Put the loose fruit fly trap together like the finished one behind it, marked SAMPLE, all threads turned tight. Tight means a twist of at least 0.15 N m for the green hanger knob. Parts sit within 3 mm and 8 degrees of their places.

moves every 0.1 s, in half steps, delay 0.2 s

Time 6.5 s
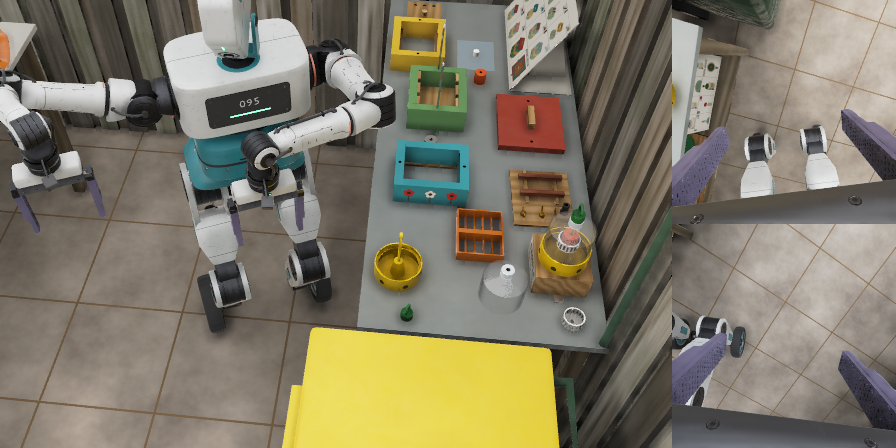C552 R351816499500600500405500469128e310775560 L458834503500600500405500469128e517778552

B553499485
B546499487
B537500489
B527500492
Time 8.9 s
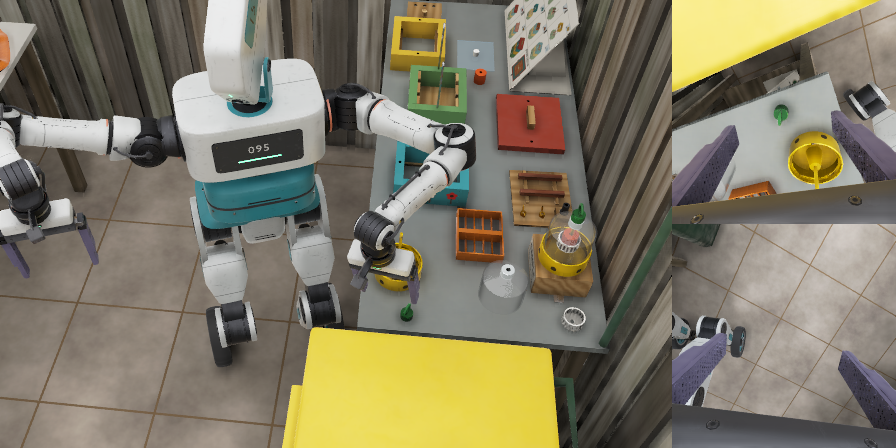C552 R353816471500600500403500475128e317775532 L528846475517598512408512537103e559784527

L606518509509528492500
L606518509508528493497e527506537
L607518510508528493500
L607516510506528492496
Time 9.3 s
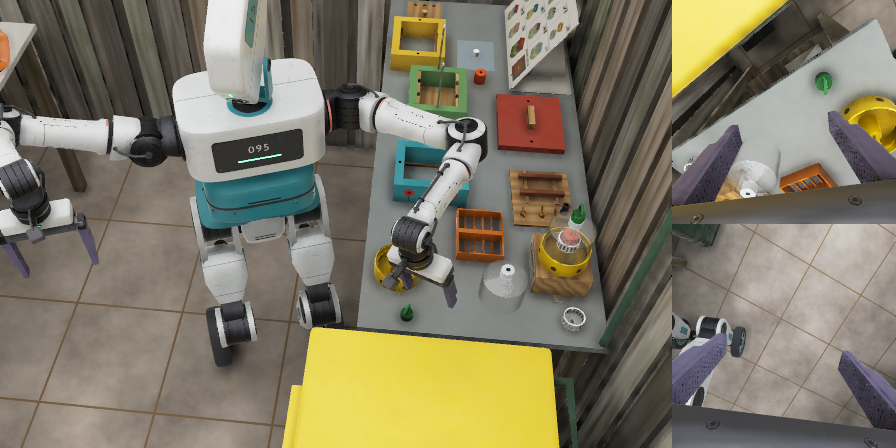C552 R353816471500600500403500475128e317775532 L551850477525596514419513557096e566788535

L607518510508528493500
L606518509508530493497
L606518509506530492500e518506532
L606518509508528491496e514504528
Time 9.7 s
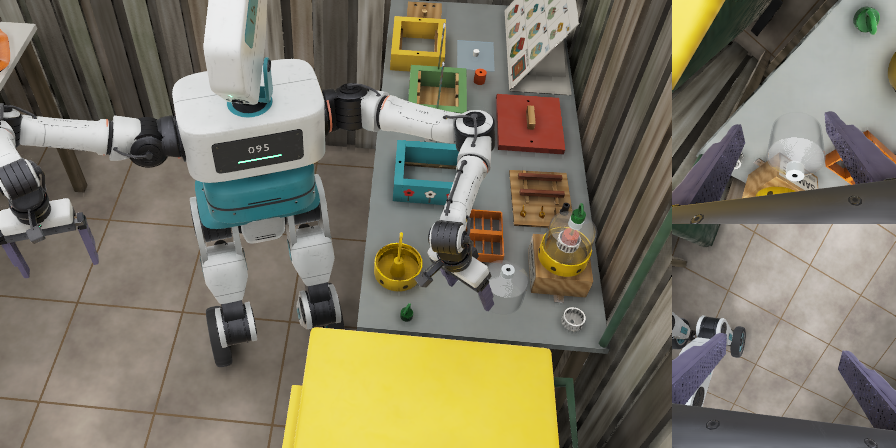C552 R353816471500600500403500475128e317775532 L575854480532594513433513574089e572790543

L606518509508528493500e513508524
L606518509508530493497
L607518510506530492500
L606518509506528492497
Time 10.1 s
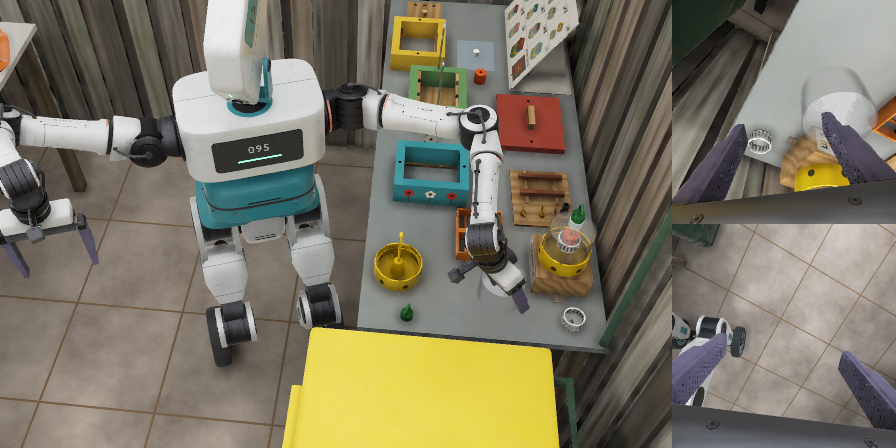C552 R353816471500600500403500475128e317775532 L598858482539591511451511587082e575792549

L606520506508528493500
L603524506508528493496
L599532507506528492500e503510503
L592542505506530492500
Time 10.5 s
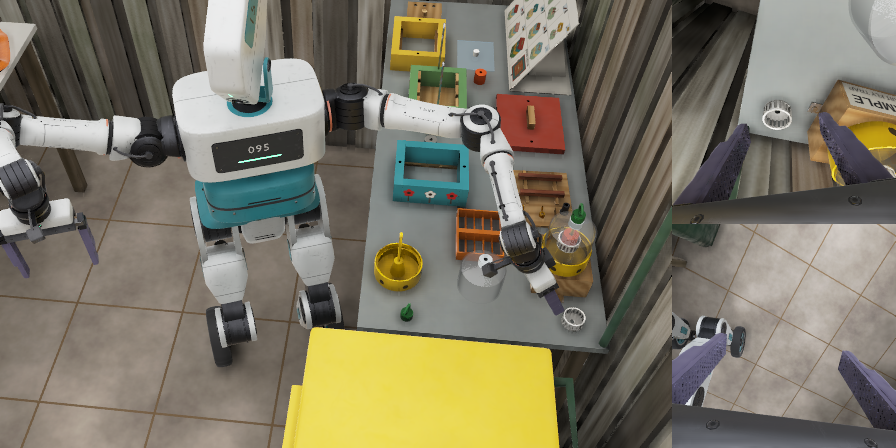C552 R353816471500600500403500475128e317775532 L621862484545589507472507596075e577795553

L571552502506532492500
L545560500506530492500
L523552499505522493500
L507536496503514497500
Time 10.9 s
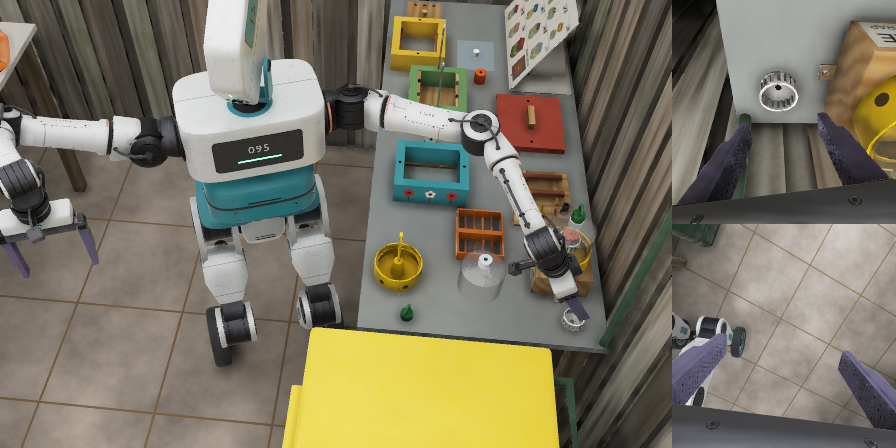C552 R353816471500600500403500475128e317775532 L639872485551586501494502600075e577799553

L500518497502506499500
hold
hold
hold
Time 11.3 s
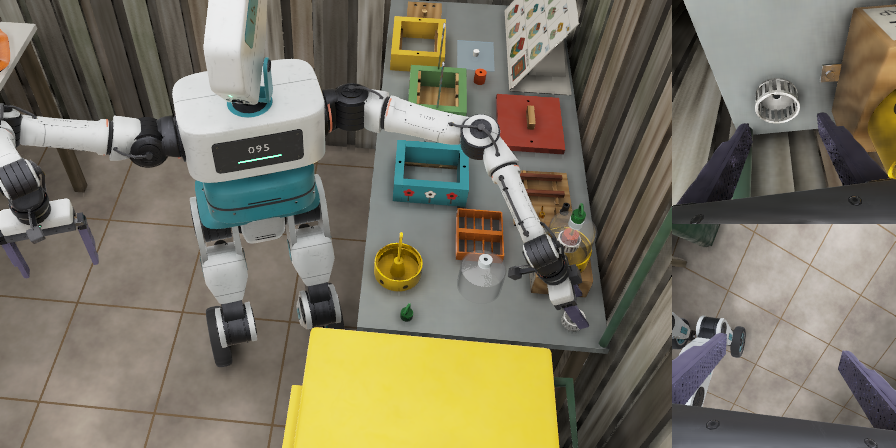C552 R353816471500600500403500475128e317775532 L641879485553585499502500600075e577802553

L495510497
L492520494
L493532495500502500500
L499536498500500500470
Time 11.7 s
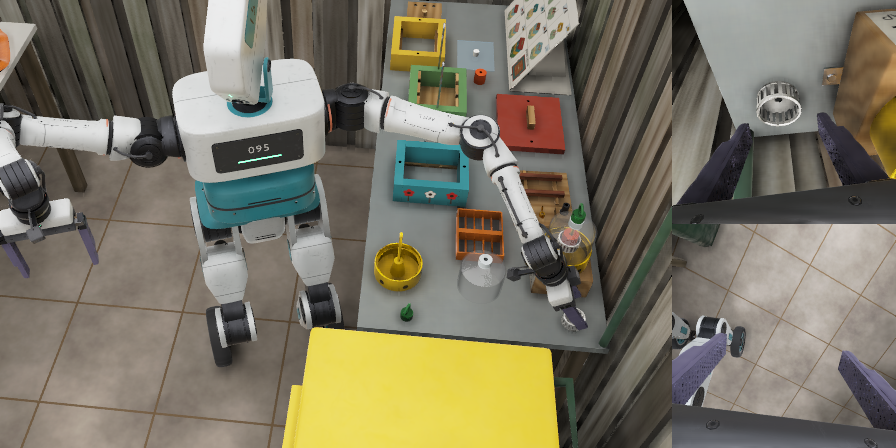C552 R353816471500600500403500475128e317775532 L640880484553585499502500600075e577803553

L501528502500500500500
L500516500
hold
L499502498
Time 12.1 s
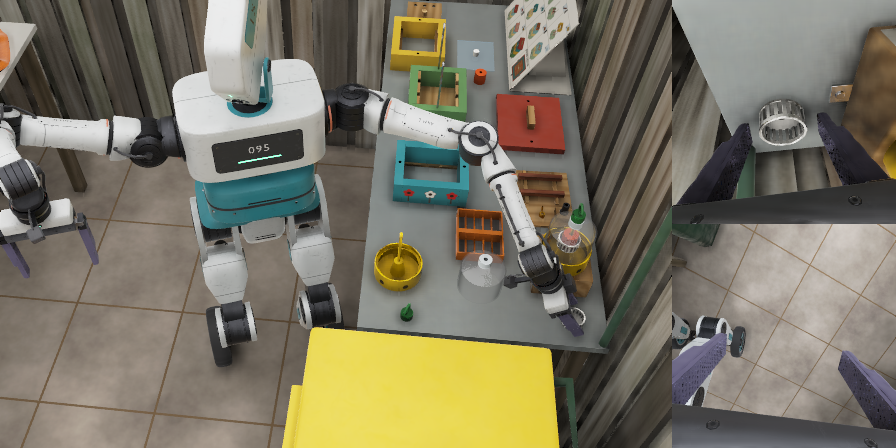C552 R353816471500600500403500475128e317775532 L639887484553585499503500600069e577805551

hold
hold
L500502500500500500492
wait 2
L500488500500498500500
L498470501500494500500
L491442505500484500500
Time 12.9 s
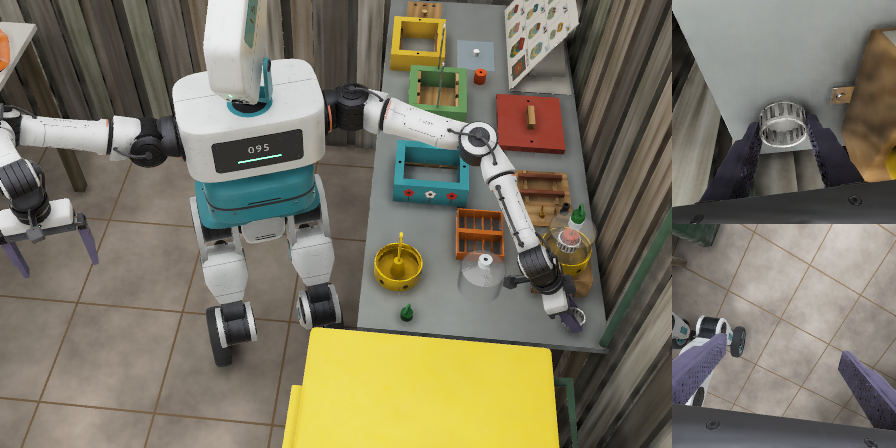C552 R353816471500600500403500475128e317775532 L639887484553585499503500600051e577806551

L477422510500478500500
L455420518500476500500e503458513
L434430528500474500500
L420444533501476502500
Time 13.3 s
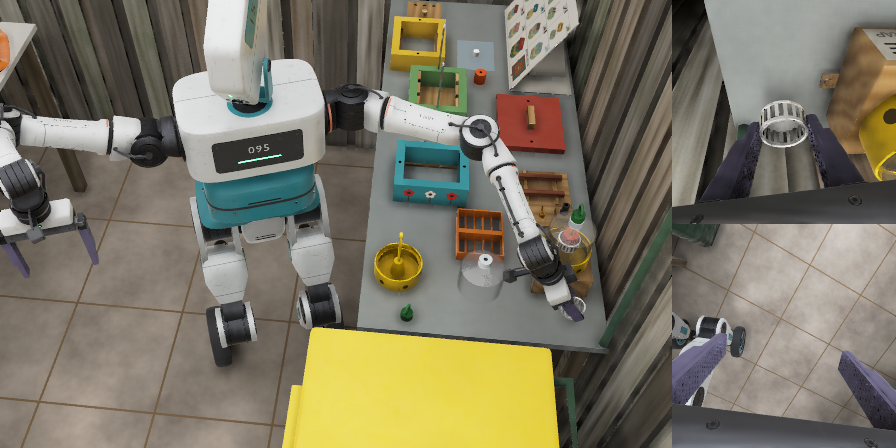C552 R353816471500600500403500475128e317775532 L636874485553585504491500600051e577802552

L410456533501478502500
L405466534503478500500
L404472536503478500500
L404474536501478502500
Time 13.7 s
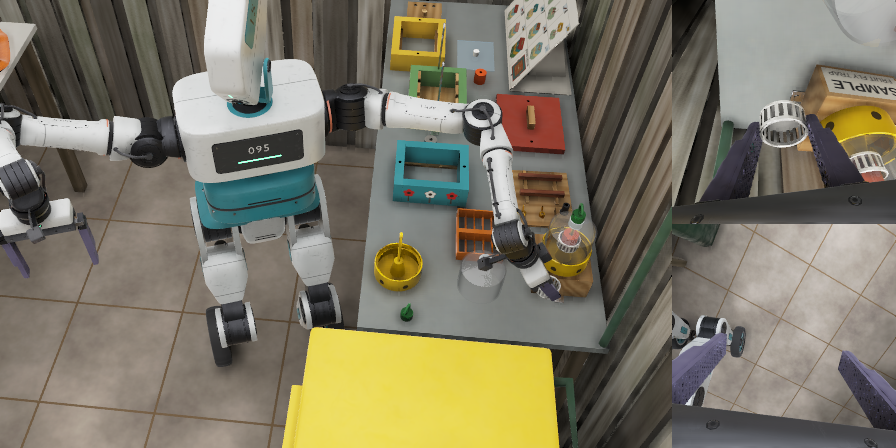C552 R353816471500600500403500475128e318775532 L618862492552585513474501597051e579795557

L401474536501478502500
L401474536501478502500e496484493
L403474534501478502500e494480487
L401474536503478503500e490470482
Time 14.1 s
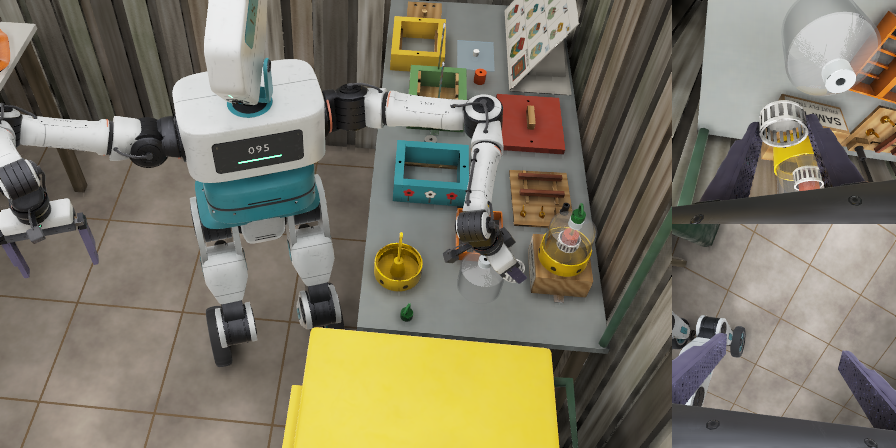C552 R353816471500600500403500475128e318775532 L597856500549585521459501591051e579793559

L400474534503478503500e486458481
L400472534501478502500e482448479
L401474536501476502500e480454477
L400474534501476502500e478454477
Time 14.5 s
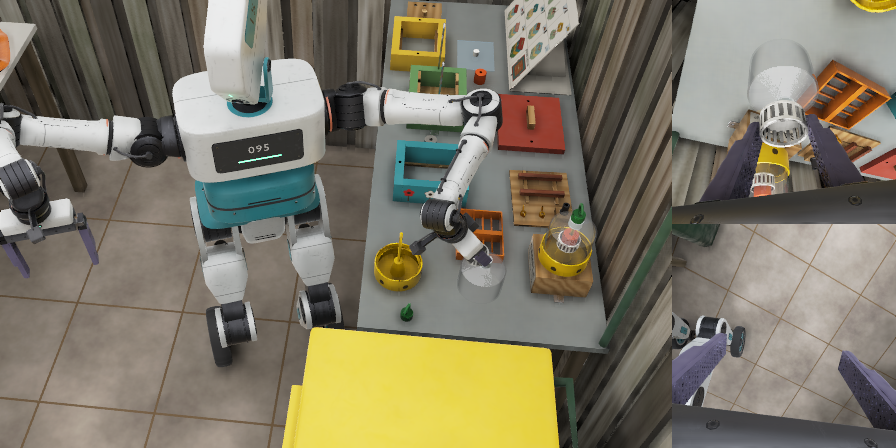C552 R353816471500600500403500475128e317775532 L576850507545585528446501584051e577787557

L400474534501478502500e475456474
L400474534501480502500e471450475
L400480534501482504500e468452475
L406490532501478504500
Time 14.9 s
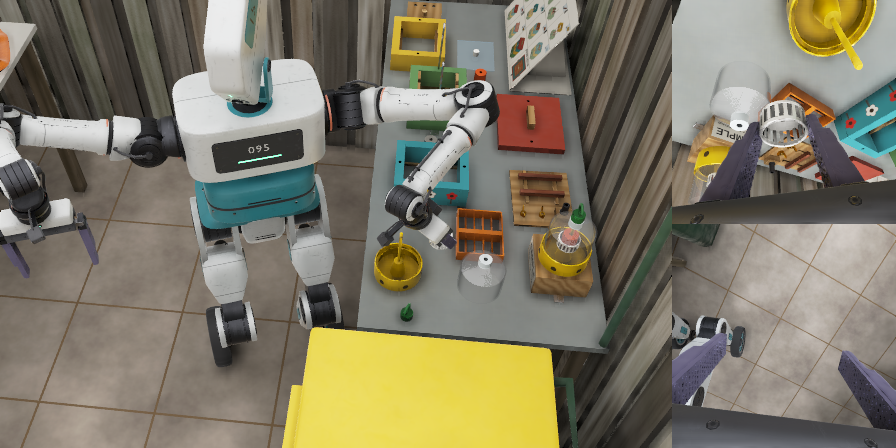C552 R353816471500600500403500475128e317775532 L555844515540585535433501574051e572777552

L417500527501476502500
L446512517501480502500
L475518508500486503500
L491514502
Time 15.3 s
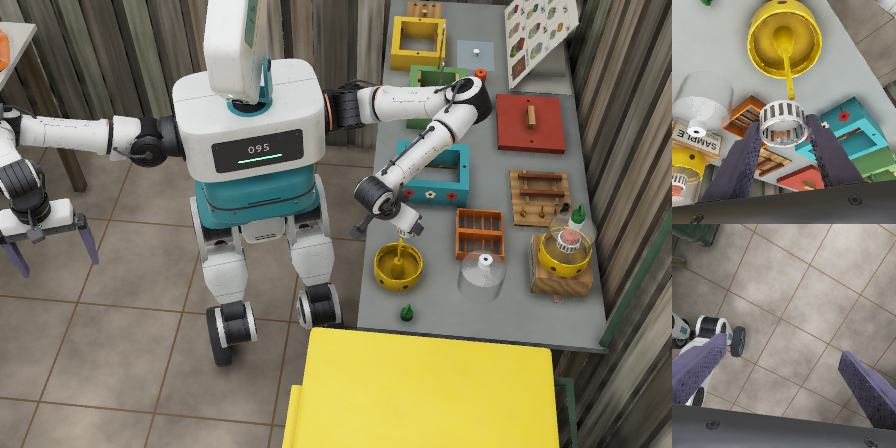C552 R353816471500600500403500475128e317775532 L537842521535585541423501563051e566769546

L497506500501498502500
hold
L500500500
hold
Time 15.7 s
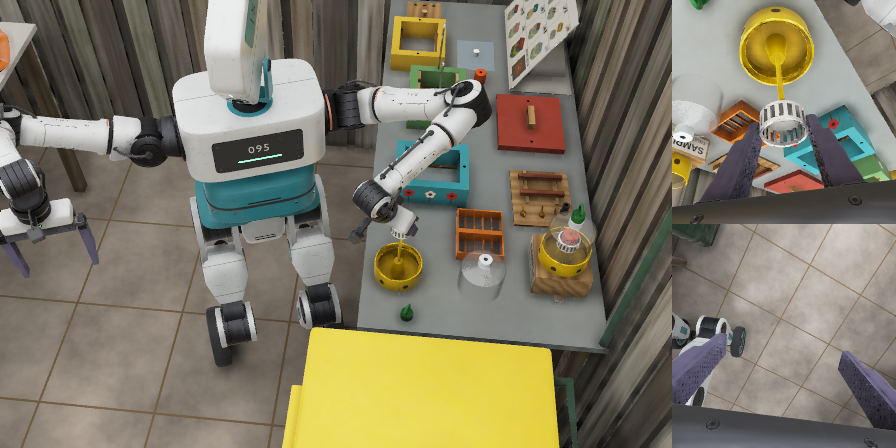C552 R353816471500600500403500475128e317775532 L535844522532585543420500560051e566770545

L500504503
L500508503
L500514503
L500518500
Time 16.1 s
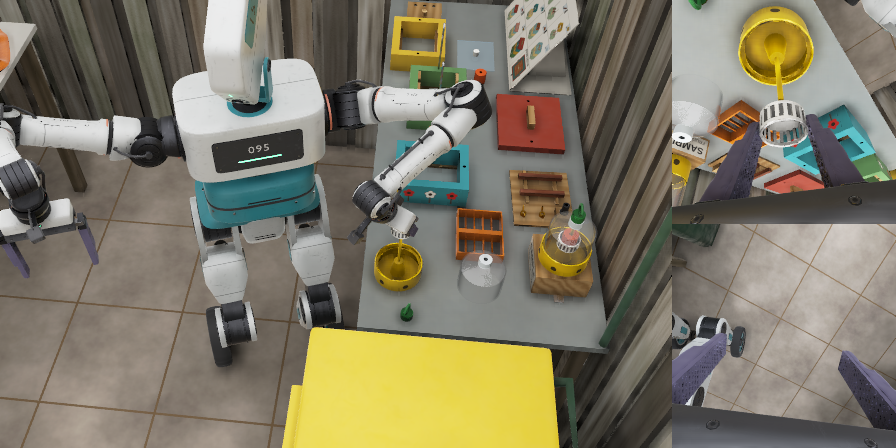C552 R353816471500600500403500475128e317775532 L535845522532585543420500560051e566770545

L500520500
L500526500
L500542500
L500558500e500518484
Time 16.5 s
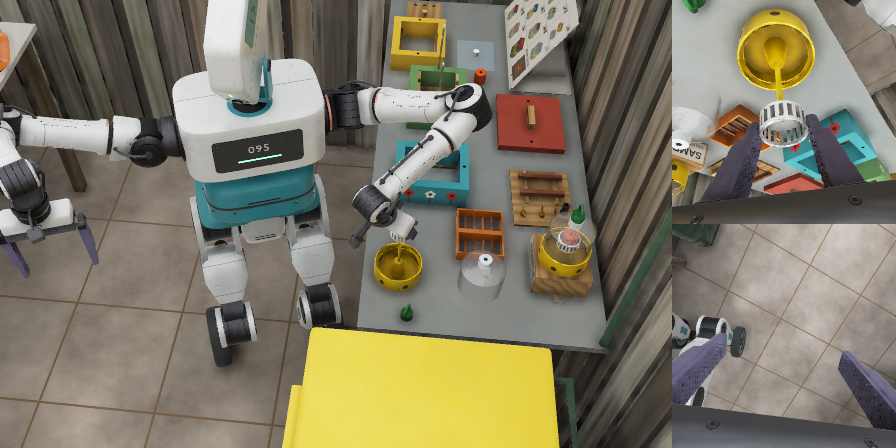C552 R353816471500600500403500475128e317775532 L535849522532585543420500560051e566772544

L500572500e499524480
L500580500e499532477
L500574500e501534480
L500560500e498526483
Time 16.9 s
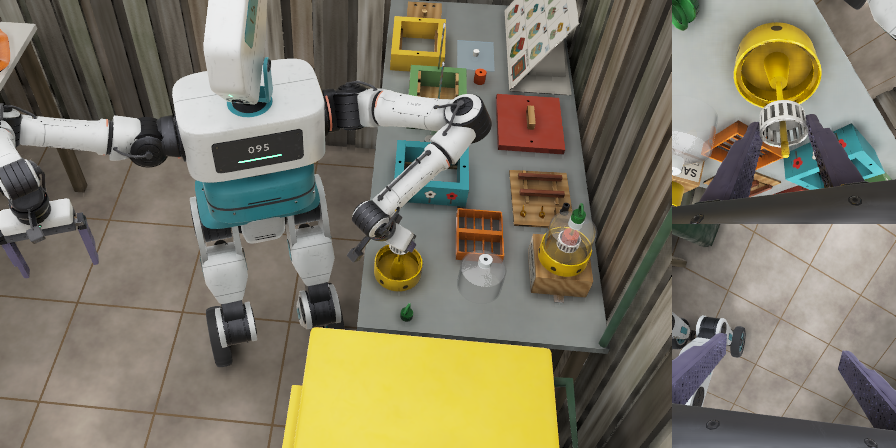C552 R353816471500600500403500475128e317775532 L535862522532584543420500560051e566776540

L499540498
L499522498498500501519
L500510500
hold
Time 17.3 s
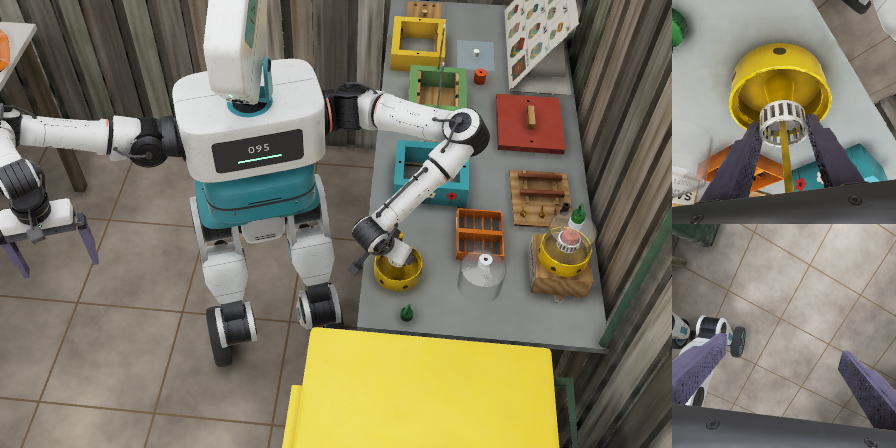C552 R353816471500600500403500475128e317775532 L535874522532585543420500560051e565782536

hold
hold
hold
hold
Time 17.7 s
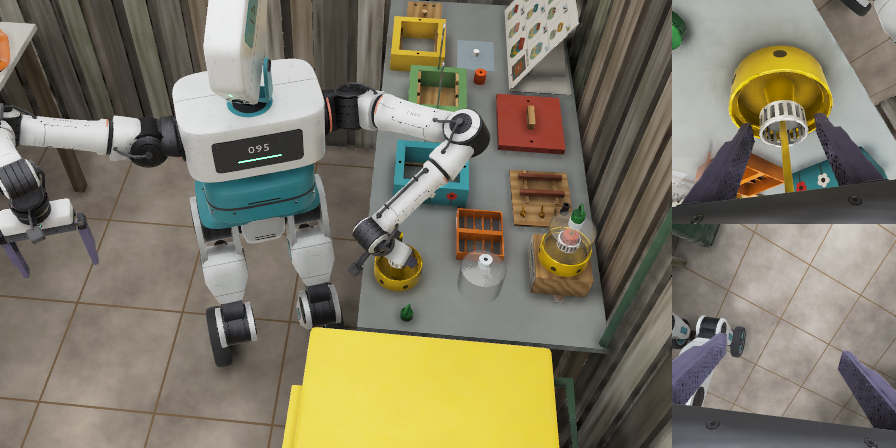C552 R353816471500600500403500475128e317775532 L535875522531585542420500560070e566783536

hold
R500496500 L500496500
R500484500e500484500 L500484500e499484498
R500468500e500466500 L500468500e497466497
R500454500e500454500 L500454500e499456498
R500446500e503450500 L500446500e501452502
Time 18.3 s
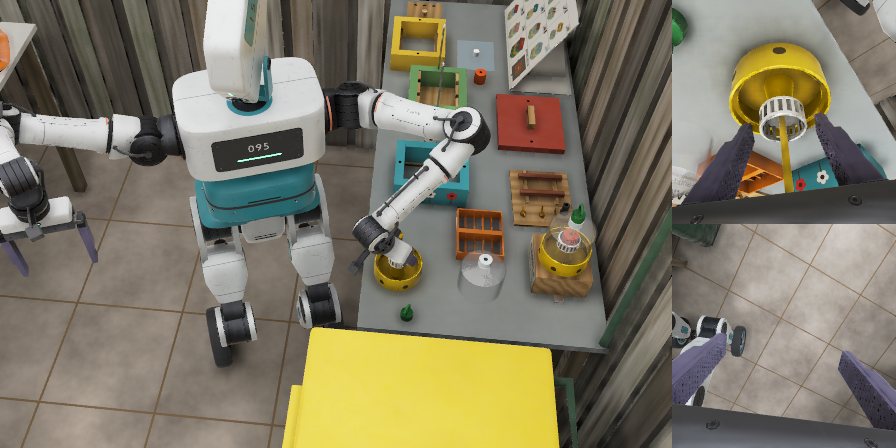C552 R353813471500600500403500475128e318773532 L535872522531585542420499560070e566781536

R500448500e503450500 L500448500e498452501
R500456500e501454502 L500456500e499456498
R500458500e500458500 L500458500e499458498
R500464500e499464498 L500464500e499462496
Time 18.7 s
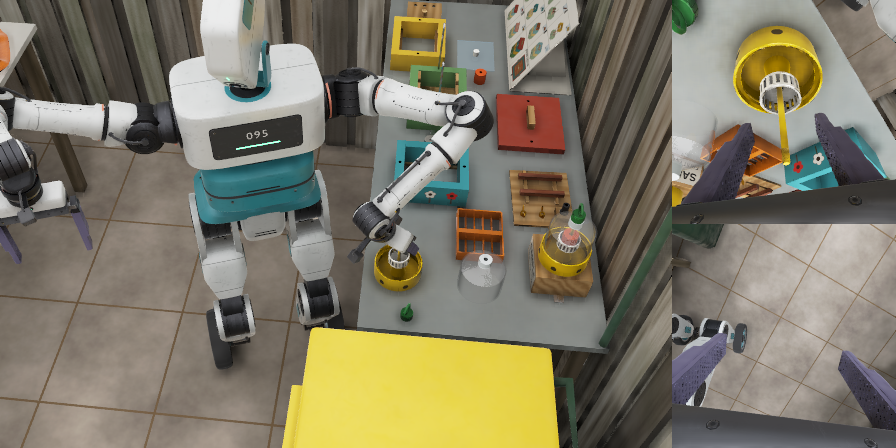C552 R353802471500600500403500475128e318763532 L535861522531585542420500560070e566771536

R500478500e496476498 L500478500e498472494
hold
hold
R500500500
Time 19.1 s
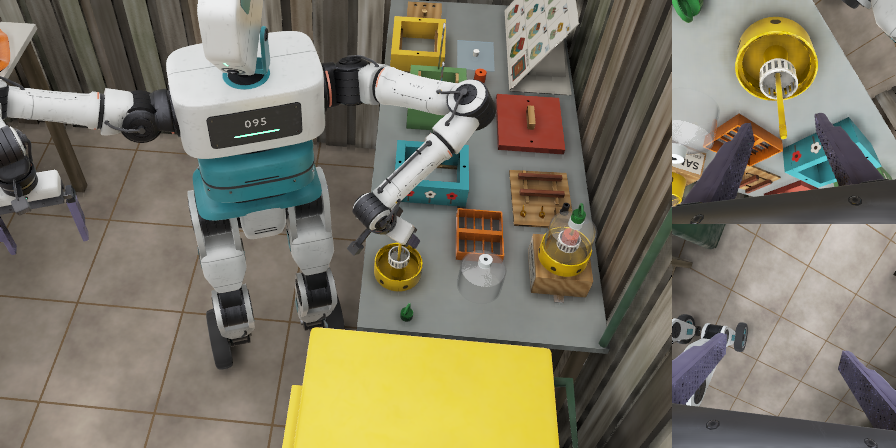C552 R353796471500600500403500475128e317755532 L535855522531585542420500560070e566763536

hold
hold
B500500503
B500500512
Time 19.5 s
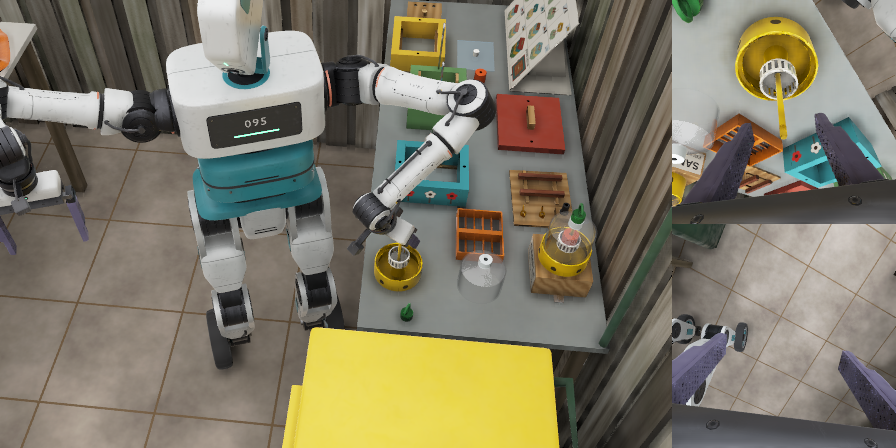C552 R353796471500600500403500475128e317755532 L535855522531585542420500560070e565763536

B500500527
R502500499 L503500500 B500500542
R503500497 B500500554
L501500502 B500500563
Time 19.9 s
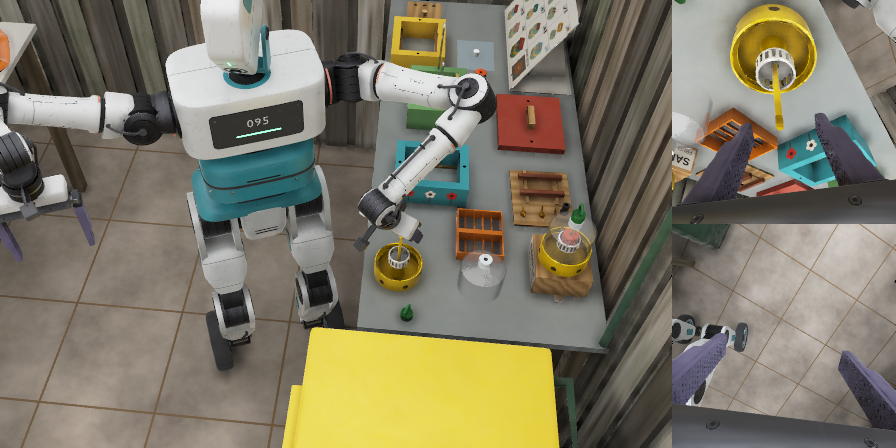C552 R359796466500600500405500470128e319755527 L538855527529585544417500555070e567763541

B500500569
B500500572
B500500571
B500500567
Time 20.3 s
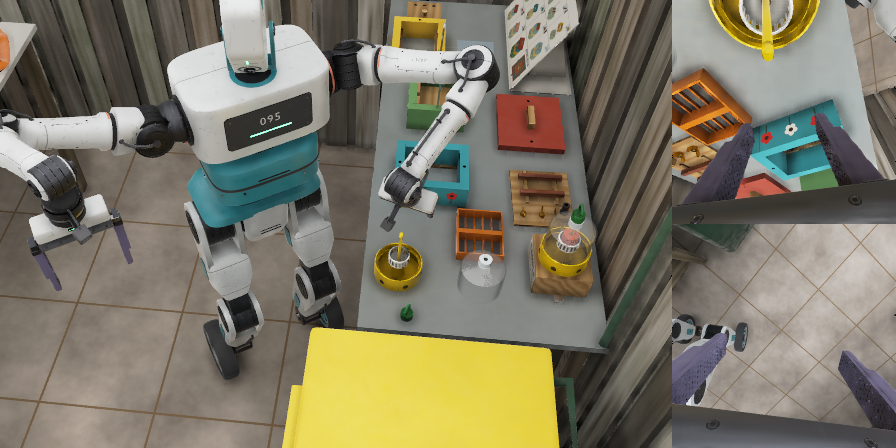C552 R382796452500600500412500452128e331754505 L546855547520585549408500538070e572763564

B500500560
B500500550
B500500538
B500500523
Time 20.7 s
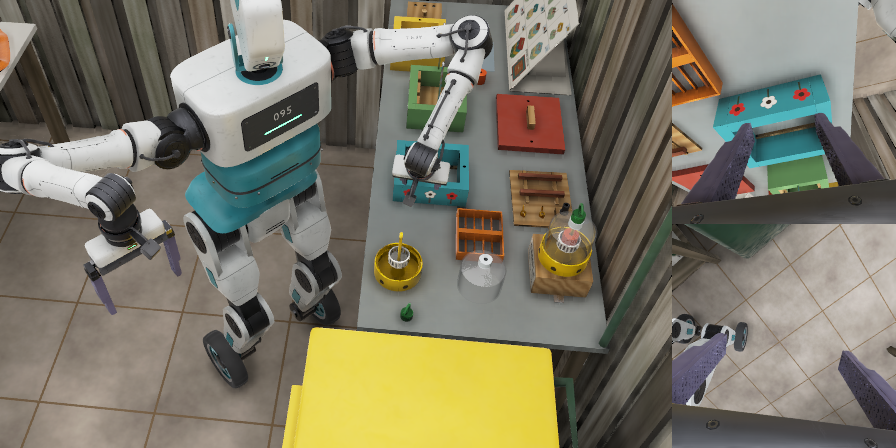C552 R408796443500600500423500436128e348754484 L549855567510585551402500519070e571763591

R498500501 L499500498502500499500 B500500509
R496500501
R497500500
hold
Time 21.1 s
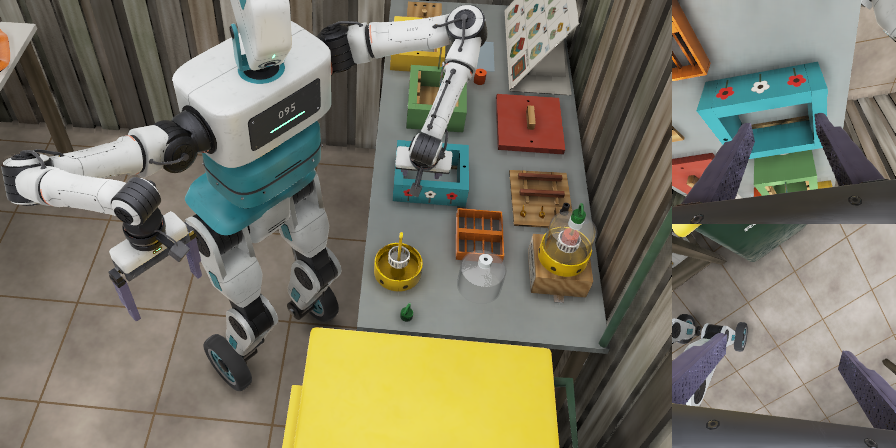C552 R416796441500600500427500431128e355754476 L550855574507585552401500513070e570763600

hold
R500500500 L510502512
L524502524498500501500
L545502546496500501500e509524580
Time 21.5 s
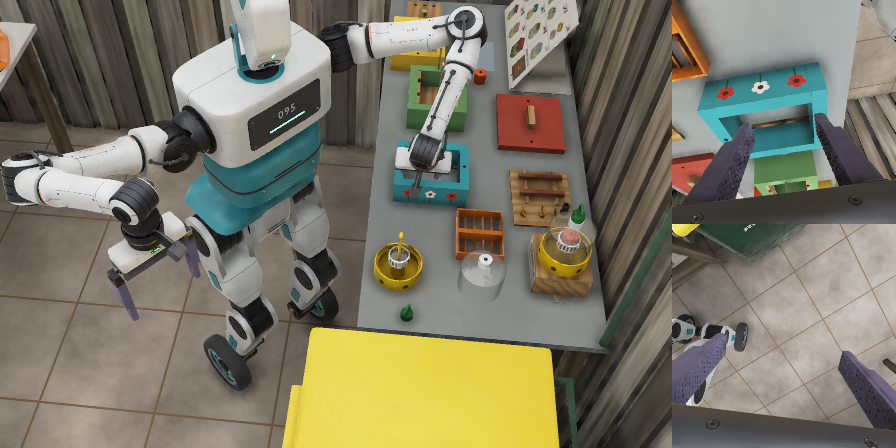C552 R415796441500600500427500432128e355755477 L550855574507585552401500514070e570763600

L562504565494502500497e504528605
L571506576496502501500e495530613
L575506578497502500500e486538615
L577506579496502498500e476544613
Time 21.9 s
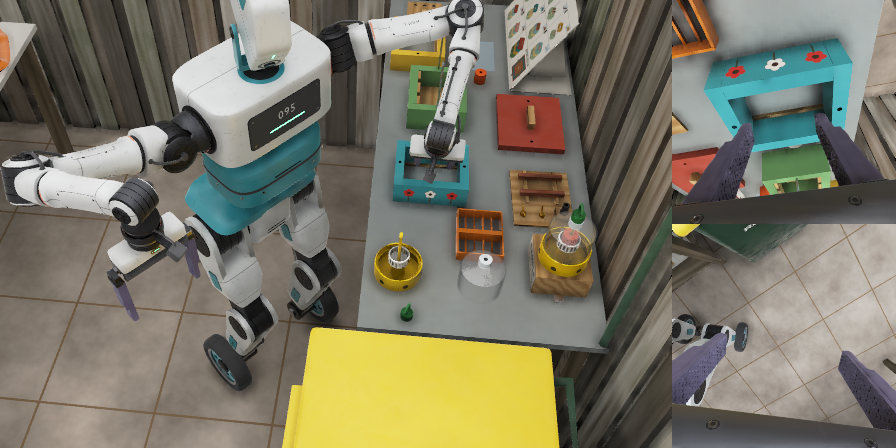C552 R415796441500600500427500431128e355755476 L560856585507587550401499514070e571766616

L576506582496502498500e467542605
L575506580497502500500e464542592
L574506582497502500500
L570506587496502498500
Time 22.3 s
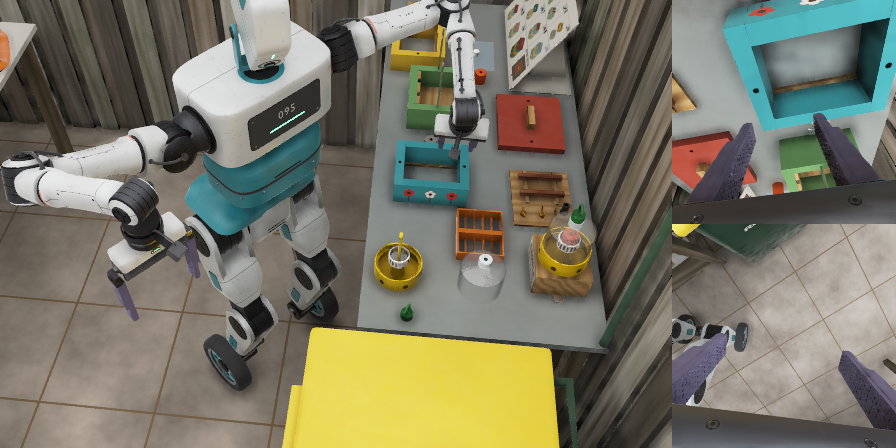C552 R415796441500600500427500431128e355755477 L577857602506588546401499515067e566775640

L565506590494502500497
L559506592494502500500
L556504595496502498500
L548504598496502498500
